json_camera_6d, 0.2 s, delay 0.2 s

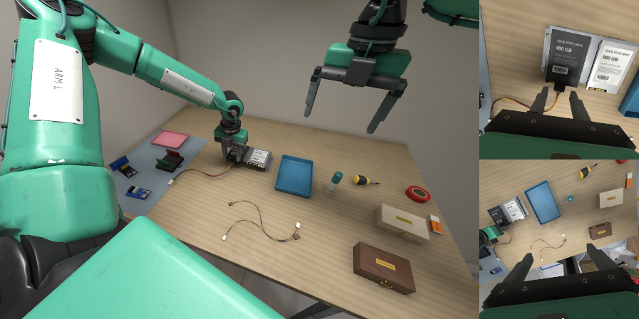R 200 -85 354, 0 73 68, 85 36 -38, 110. L -30 -12 676, 0 73 68, 94 24 -25, 44. Camera 516, 0 -73 -69
{"right": {"position": [0.200, -0.085, 0.354], "rotation": [0.520, -0.585, 0.622, 0.854, 0.355, -0.380], "gripper": 0.110}, "left": {"position": [-0.030, -0.012, 0.676], "rotation": [0.348, -0.639, 0.686, 0.938, 0.239, -0.253], "gripper": 0.044}}

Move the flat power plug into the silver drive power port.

{"right": {"position": [0.200, -0.085, 0.354], "rotation": [0.520, -0.586, 0.622, 0.854, 0.356, -0.379], "gripper": 0.110}, "left": {"position": [-0.030, 0.001, 0.688], "rotation": [0.348, -0.639, 0.686, 0.937, 0.239, -0.253], "gripper": 0.044}}
